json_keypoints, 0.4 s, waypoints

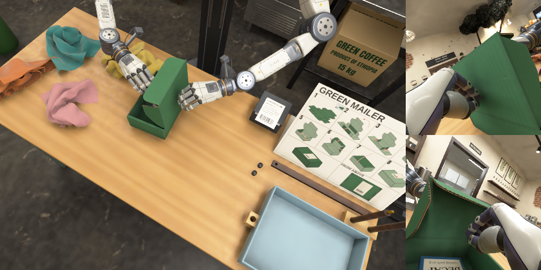R 558 -194 135, 40 63 -67, 60 37 71, 0, tips 15 44 123, 22 52 126, 4 50 125, -12 51 122, -27 53 109. L 586 -92 119, 19 -71 -68, -42 57 -71, 0, tips 14 -43 123, 22 -52 125, 4 -52 125, -12 -51 122, -27 -53 109. Base. Camera 1080 -24 884, -43 2 -90, -10 99 7
{"right": {"points": [509.7, -269.2, 215.2, 551.6, -197.3, 128.2, 563.5, -189.8, 142.4], "thumb": [14.5, 43.7, 123.3], "index": [22.3, 51.8, 125.7], "middle": [3.7, 49.9, 124.7], "ring": [-12.4, 50.6, 121.5], "little": [-27.3, 53.1, 108.9]}, "left": {"points": [563.3, -7.4, 200.5, 581.7, -86.5, 111.6, 590.0, -97.9, 125.7], "thumb": [13.8, -43.1, 123.3], "index": [22.3, -51.6, 125.4], "middle": [3.9, -51.7, 125.1], "ring": [-12.5, -51.1, 121.8], "little": [-27.0, -52.8, 109.0]}, "base": [0.0, 0.0, 0.000]}

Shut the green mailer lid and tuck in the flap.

{"right": {"points": [509.8, -268.3, 215.6, 551.5, -196.7, 128.3, 563.8, -189.0, 142.9], "thumb": [14.8, 45.2, 122.3], "index": [21.6, 48.8, 124.5], "middle": [3.6, 49.7, 124.6], "ring": [-12.4, 51.3, 121.5], "little": [-27.4, 53.7, 108.9]}, "left": {"points": [563.5, -7.4, 200.5, 582.0, -86.3, 111.5, 590.3, -97.8, 125.7], "thumb": [14.1, -45.6, 122.5], "index": [22.0, -50.2, 125.2], "middle": [3.8, -50.9, 125.0], "ring": [-12.5, -51.0, 121.8], "little": [-27.1, -52.8, 109.0]}}
